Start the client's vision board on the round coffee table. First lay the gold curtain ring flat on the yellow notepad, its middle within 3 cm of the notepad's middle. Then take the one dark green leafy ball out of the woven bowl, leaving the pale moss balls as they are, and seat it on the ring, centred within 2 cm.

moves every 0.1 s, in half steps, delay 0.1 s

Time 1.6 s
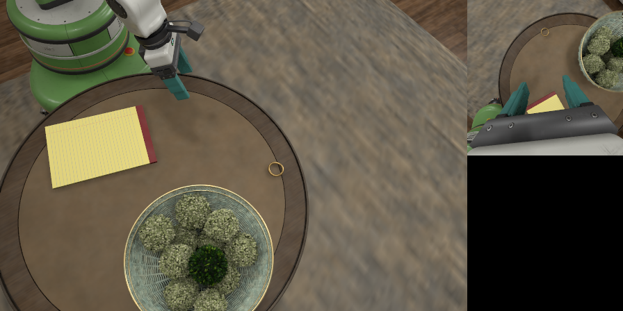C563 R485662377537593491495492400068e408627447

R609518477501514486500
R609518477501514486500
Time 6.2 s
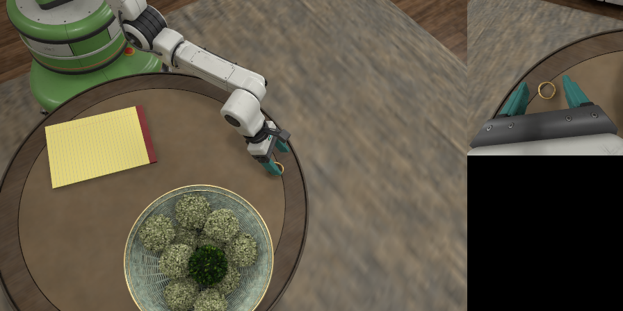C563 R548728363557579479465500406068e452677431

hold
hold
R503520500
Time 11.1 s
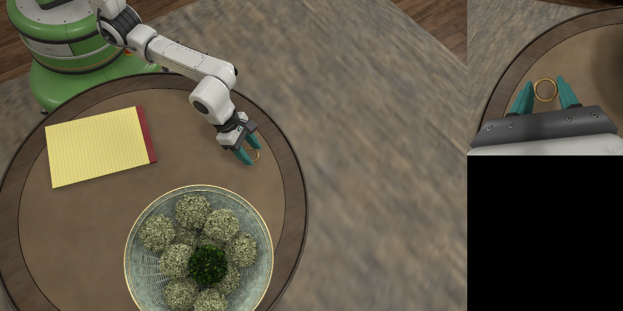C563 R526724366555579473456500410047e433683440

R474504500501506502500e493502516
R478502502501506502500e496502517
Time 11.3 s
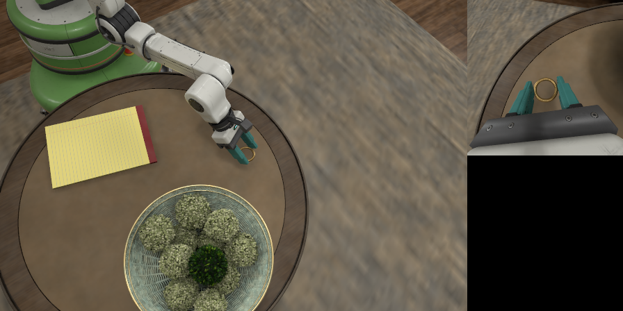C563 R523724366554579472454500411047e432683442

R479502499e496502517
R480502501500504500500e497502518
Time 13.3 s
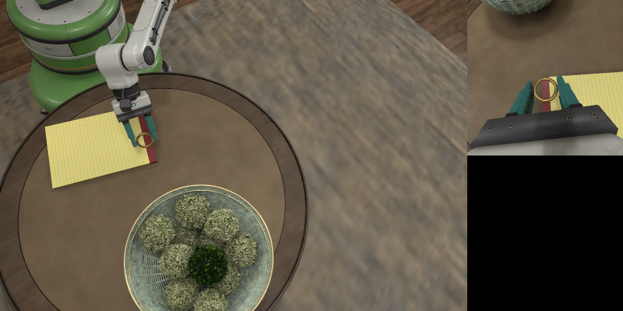C563 R445723374522580445407500463047e461663484

R396512509501524502500
R408518509500522500500e532498463
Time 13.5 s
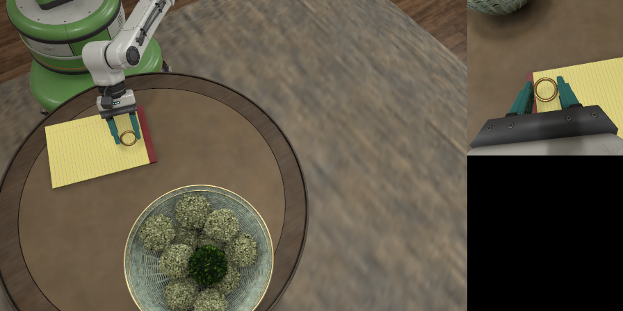C563 R434724375517581443404500472047e463664482

R420522507500518500500e566486427
R428528508501514502500e584480391
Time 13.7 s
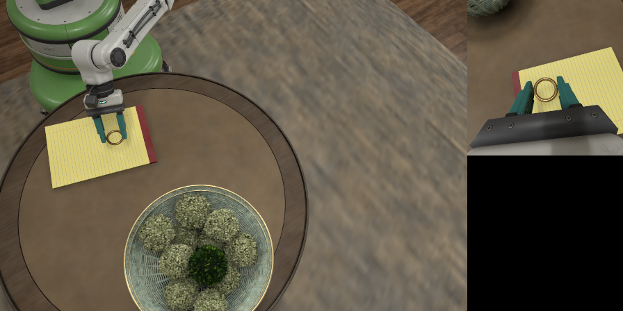C563 R425726376513581442402500479047e469663475

R438536507501510502500e575480368
R449544504500508500500e552484363
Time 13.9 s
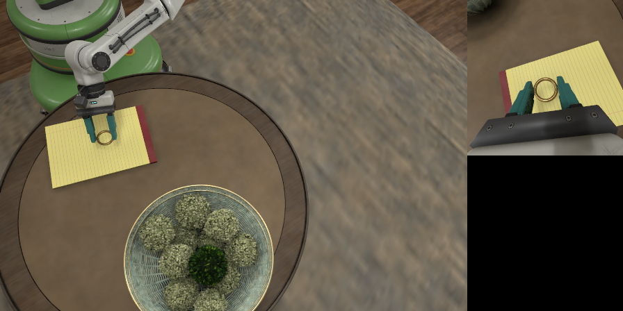C563 R418730377510581442402500483047e477661461

R466546503e531486381
R481544503e517488408
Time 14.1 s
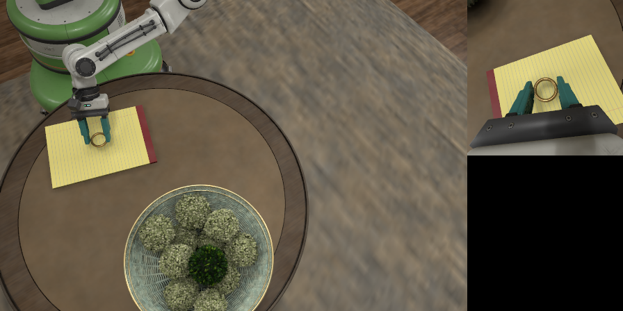C563 R414735378509581442401500484047e480660447

R493534501e511488439
R497520500e508490462
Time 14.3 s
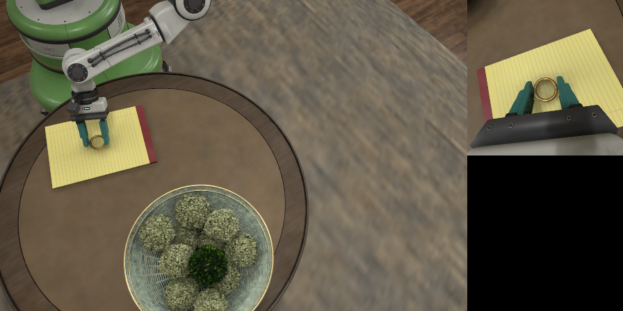C563 R413739378509581442401500484047e480659440

R500510500
hold
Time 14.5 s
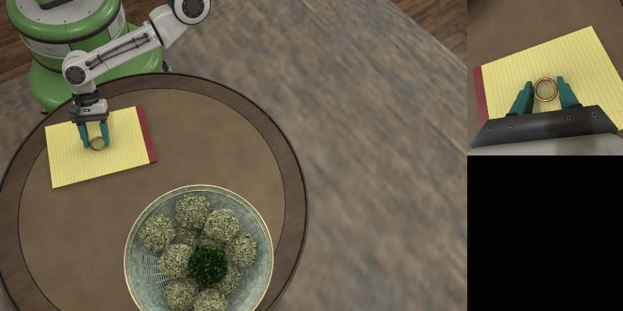C563 R413739378509581442401500484047e480659438

hold
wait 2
Re506494492
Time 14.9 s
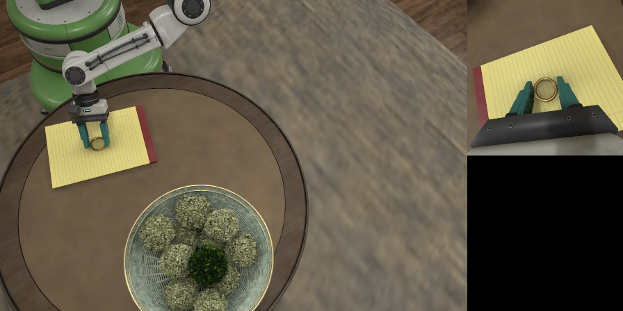C563 R413739378509581442401500484047e480659438

hold
hold
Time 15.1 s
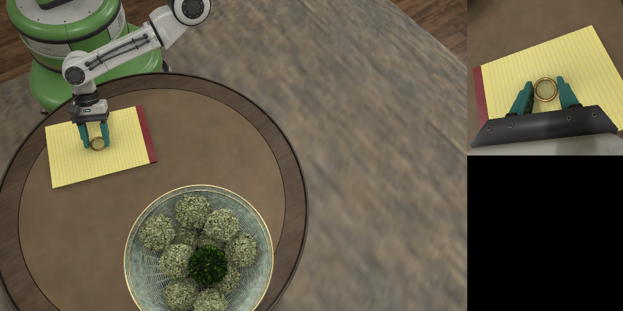C563 R413739378509581442401500484047e481659437

R498504501500500500540
R498504501500500500540
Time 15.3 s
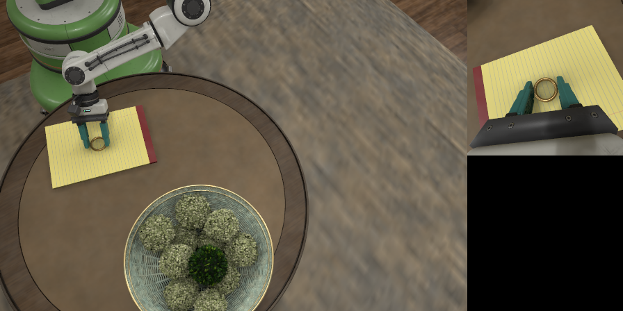C563 R413739378509581442401500484047e481659437

R500502500500500500540
R500502500501500502540
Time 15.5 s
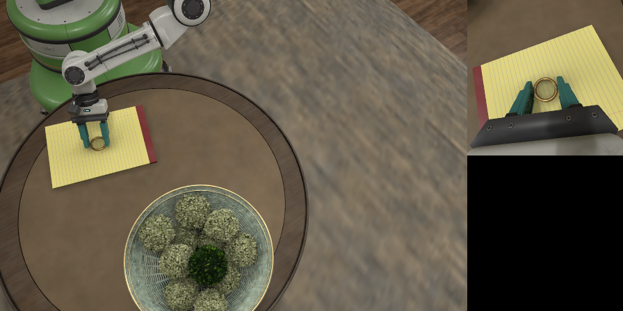C563 R413739378509581442401500484047e481659437

R500502500500500500540
R500502500500500500540
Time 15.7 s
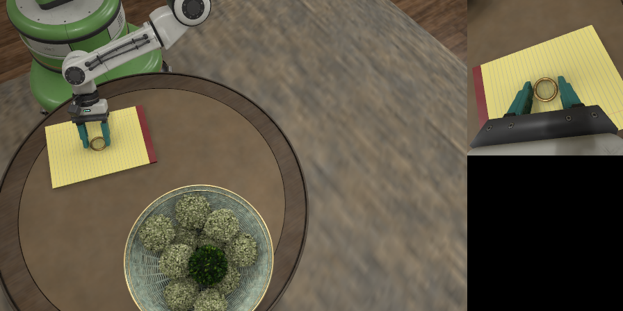C563 R413739378509581442401500484060e481659437

R500502500500500500534
hold
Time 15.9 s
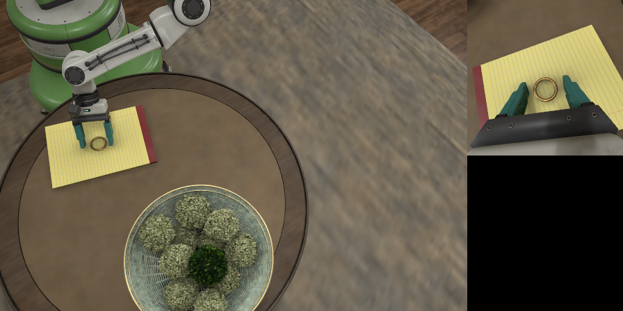C563 R413739378509581442401500484078e481659437

hold
hold
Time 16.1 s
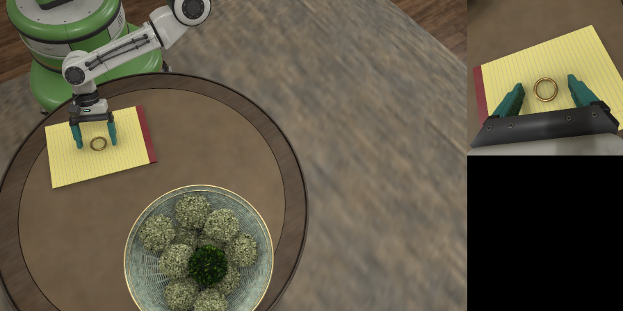C563 R413739378509581442401500484094e481659437

hold
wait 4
R499492498
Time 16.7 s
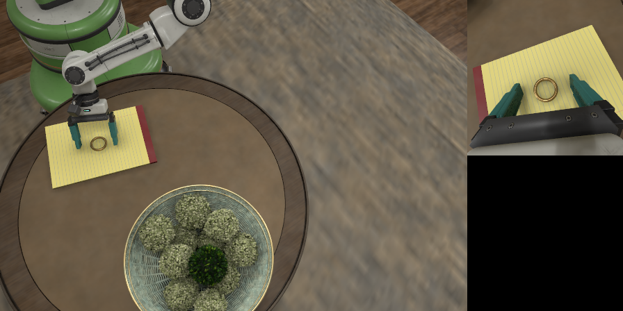C563 R413739378509581442401500484094e481659437

R502476496
R511460488
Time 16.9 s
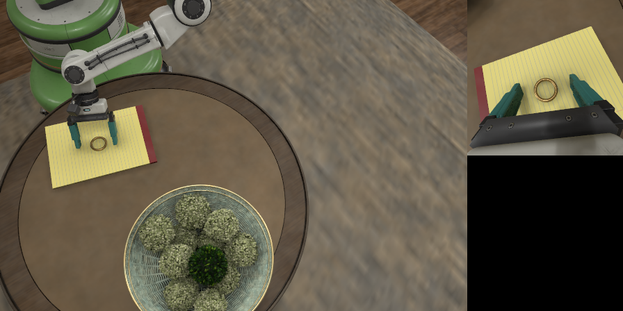C563 R413737377509581442401500484094e482658437

R525448477500498500500
R540438461500496500500
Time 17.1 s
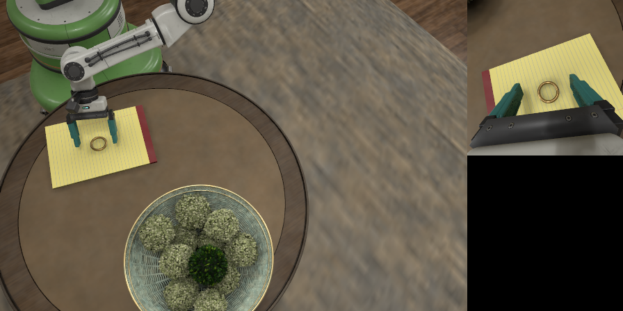C563 R416731375509581442401500484094e484655436

R553434448500494500500
R564436439499494498500e539448491
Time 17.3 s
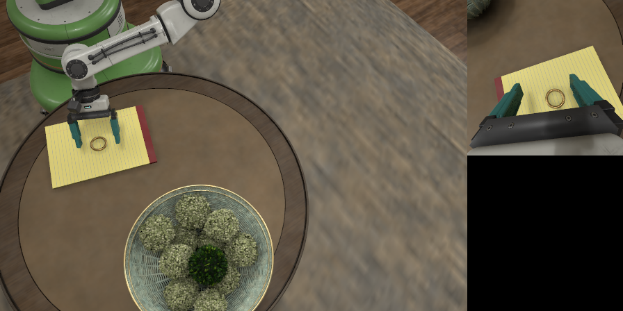C563 R421724370511581442402500482094e489650434

R568440435497494500500e536448493
R569442432497492500500e535446489
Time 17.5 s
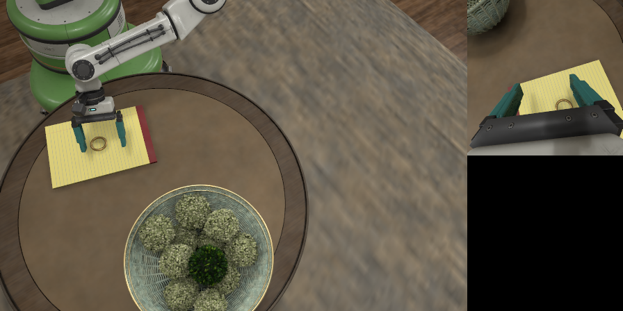C563 R429717363512580442402500479094e492645433

R570444431497492500500e533444483
R572448430499492498500e529446481
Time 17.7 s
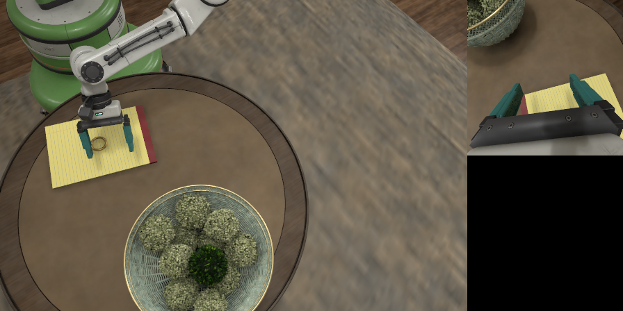C563 R436710355514580442403500476094e495639432

R573450431499490498500
R573450431497490500500
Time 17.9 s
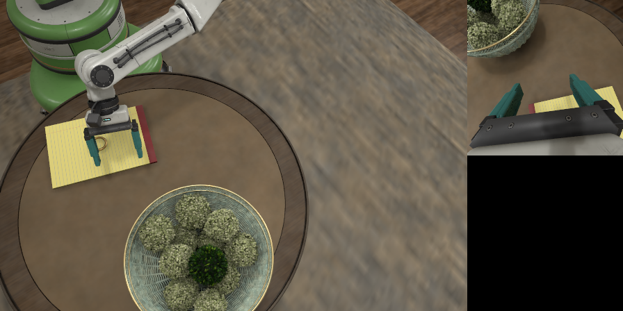C563 R444705348517580442404500473094e498634429

R573452429497492500500
R573452429497492500500
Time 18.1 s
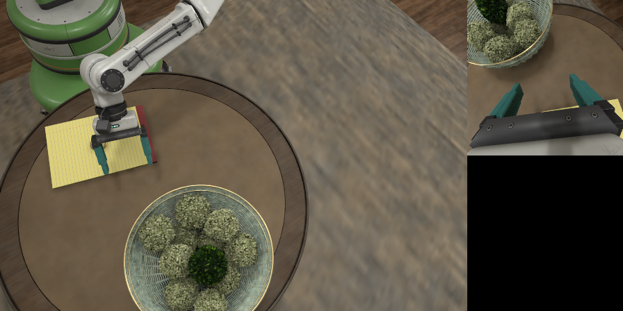C563 R451699340518579442405500470094e500629427

R573452429497490500500e515450477
R575454430497490500500e511456478
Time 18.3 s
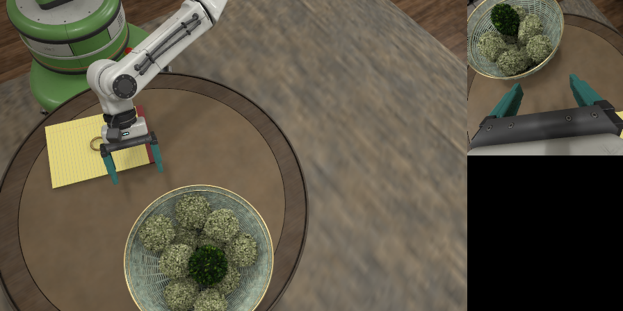C563 R457695334520579442405500468094e501626425

R576458429499492498500
R575460427499492498500
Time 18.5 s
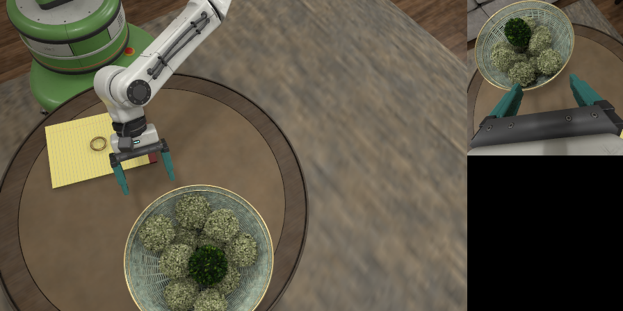C563 R465690327522579442407500464094e502622423

R576464426497492500500
R578474425497492500500
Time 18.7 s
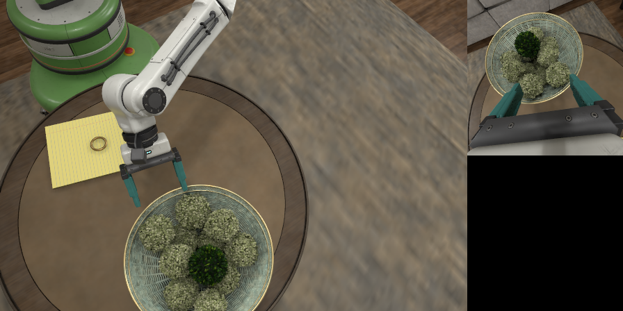C563 R473686318524578443408500461094e502618419

R578484422497492500500
R569496424499492498500
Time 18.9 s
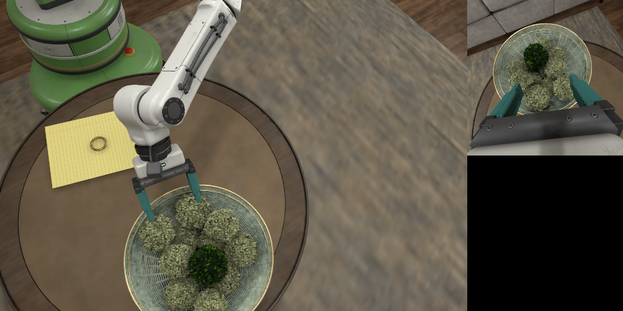C563 R483683308526578443409500458094e501614413

R559508430499494498500
R544518443
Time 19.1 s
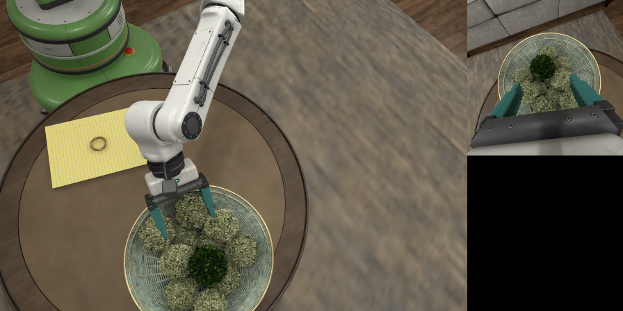C563 R490683300528578443410500456094e499614408

R529520457497498500500
R515516472
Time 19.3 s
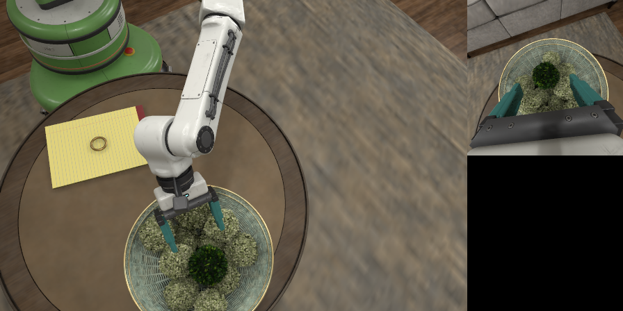C563 R493685295528577443411500455094e497615404

hold
hold
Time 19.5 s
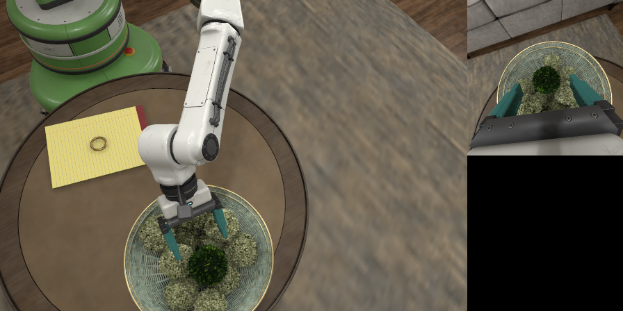C563 R494686293528577443411500455094e496615403

hold
R500506500
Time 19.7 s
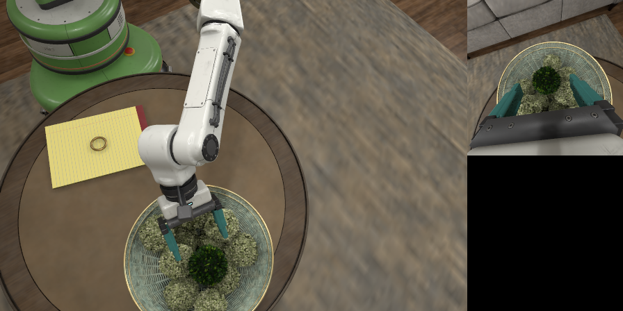C563 R494686293528577443411500455094e496615403

R505524493503496500500
R508544485504494502500
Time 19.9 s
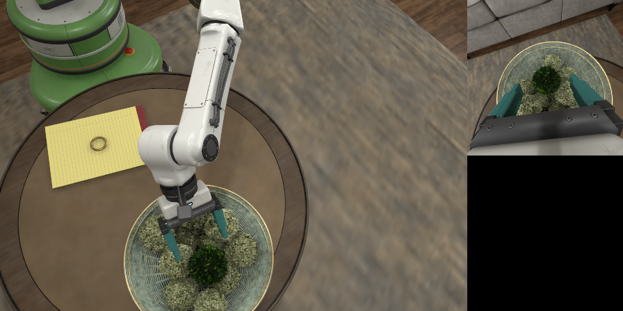C563 R494687293529577443411500455094e496616403

R511562478507492505500
R515568477508490504500
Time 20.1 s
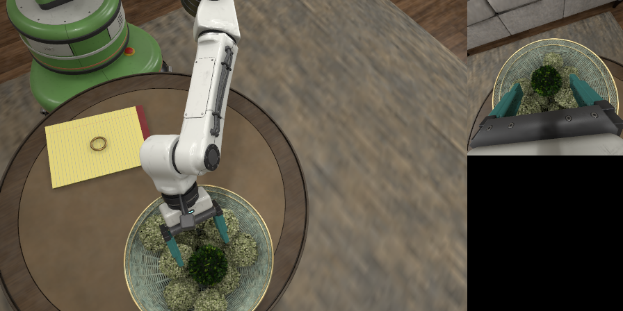C563 R496694290529579446413500451094e492620398

R512568477507492502500
R512558480504494502500
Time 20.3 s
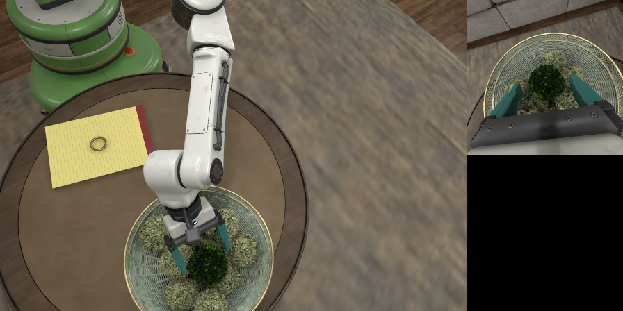C563 R497701288530581450414500449094e487623393

R510548484
R508540488
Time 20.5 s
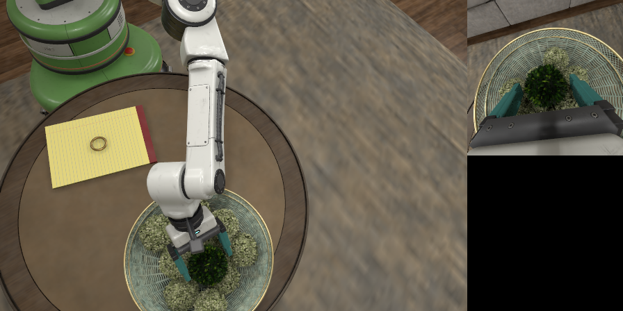C563 R498705287530582451415500448094e485625392

R507530489
R504522492
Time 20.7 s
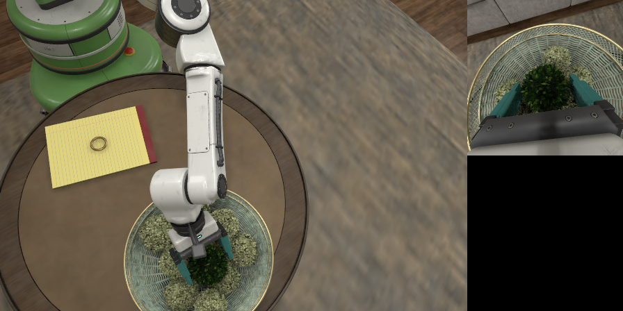C563 R499710285530582451415500448094e481628389

R503512495
hold
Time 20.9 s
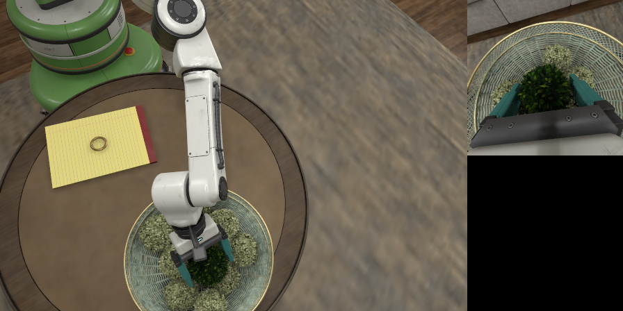C563 R499711285531582451415500448094e480629388

hold
hold
hold
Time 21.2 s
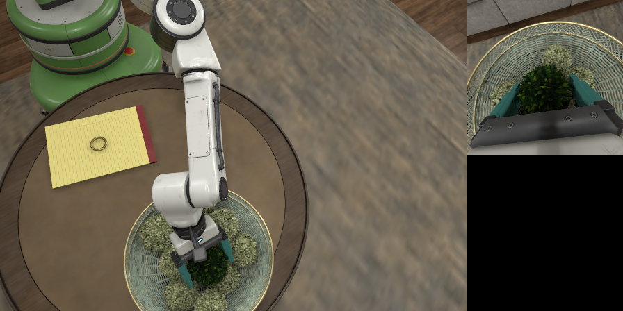C563 R499711285531581451415500448094e479629388

hold
R502500499
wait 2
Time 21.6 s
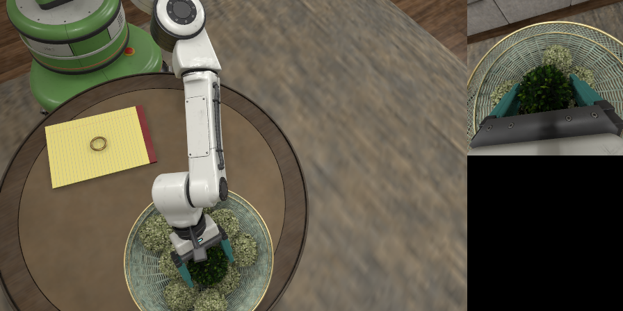C563 R499711285531581451415500448094e480629388

hold
R500502497500500500497
R500502497500500500496
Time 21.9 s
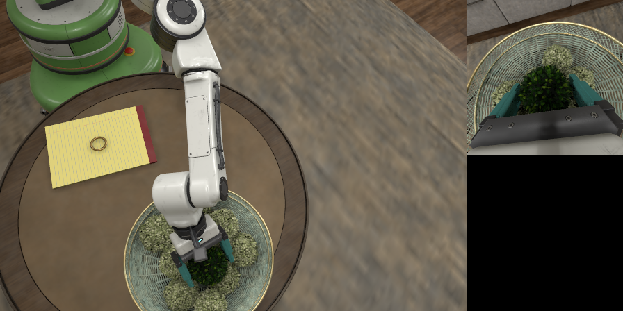C563 R499711284531581451415500448094e479629388

hold
hold
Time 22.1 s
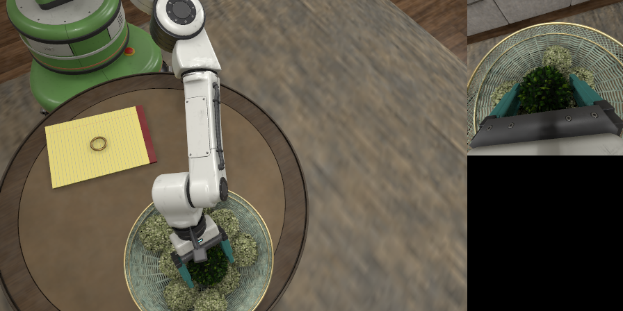C563 R499711284531581451415500448090e479629388

R500502500500500500497
hold
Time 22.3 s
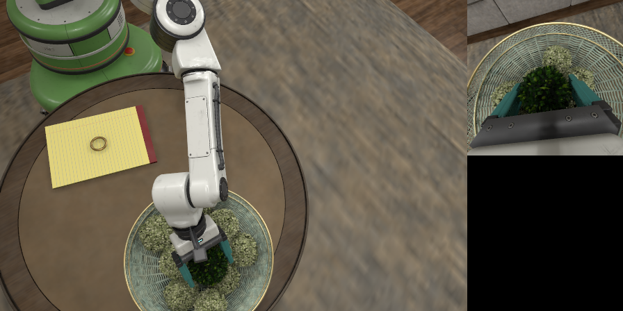C563 R499711284531581451415500448087e479629388

R500502500500500500497
hold
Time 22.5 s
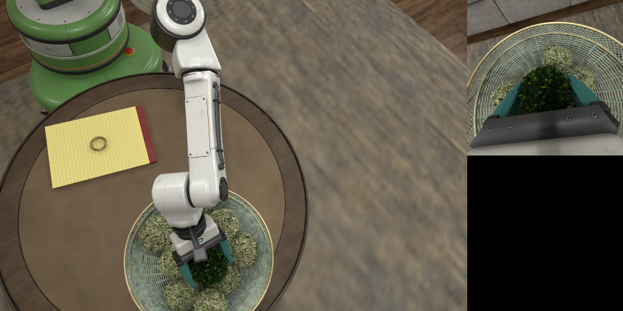C563 R499711284531581451415500448085e479629388

hold
R502502499500500500497
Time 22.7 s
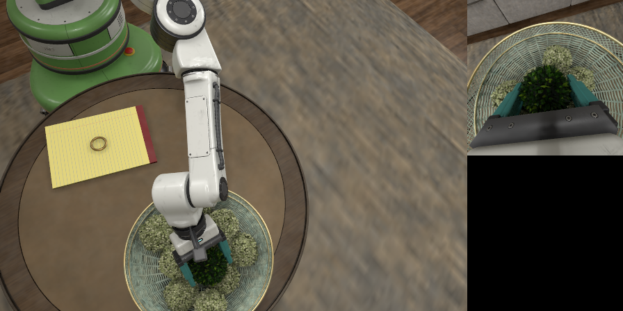C563 R499711284531581451415500448085e480629388

hold
R499502498
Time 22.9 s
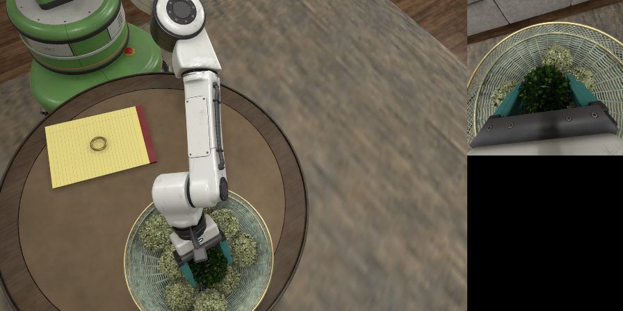C563 R499711284531581451415500448084e479629388

R499498498
R500488500500500500497
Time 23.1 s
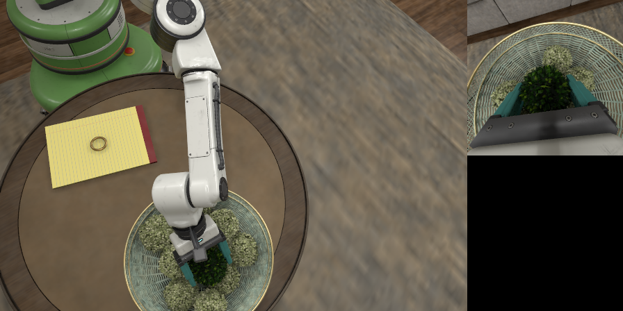C563 R499711284531582451415500448083e480629388

R500472500500500500496
R497456500500500500508
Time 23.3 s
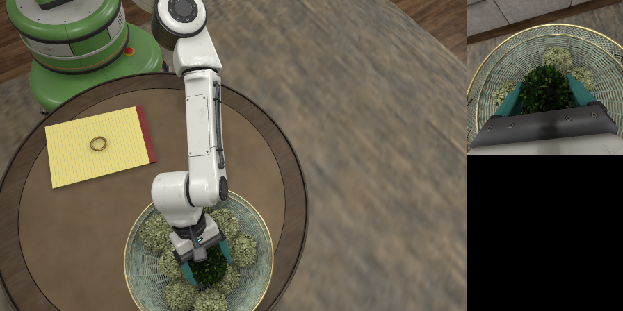C563 R499709285531581451415500448081e480628388

R494440505
R487430516500500500508e544448528
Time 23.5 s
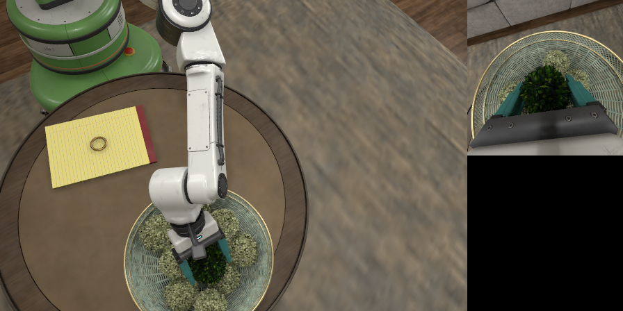C563 R498701285531581451415500447080e484624390

R481432521e543446529
R478444524e536454527
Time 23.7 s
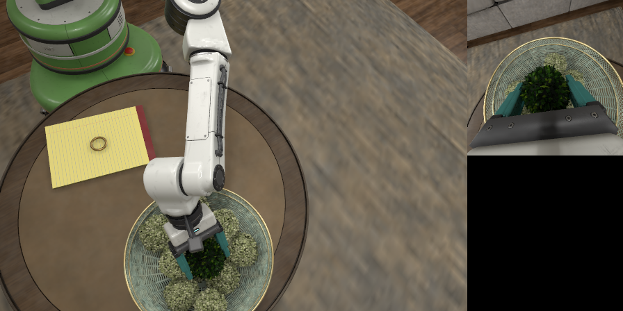C563 R497695287531581450415500448080e487621392

R481462518
R491484510
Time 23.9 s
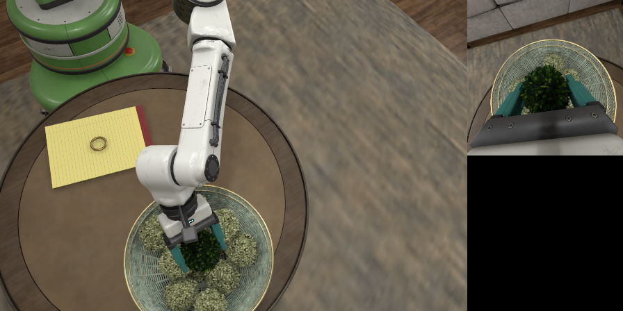C563 R494689290531581450415500448079e491616396

hold
hold
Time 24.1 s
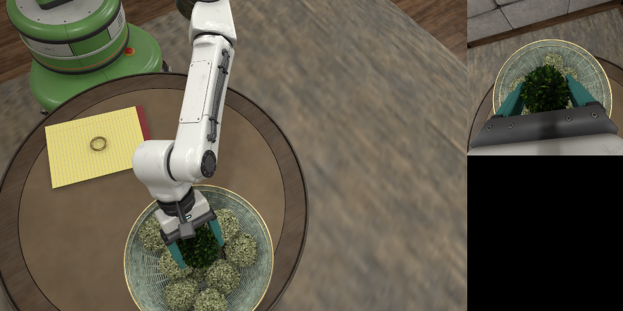C563 R494689290531581451415500448079e492616396

hold
R499502498500500500508
hold
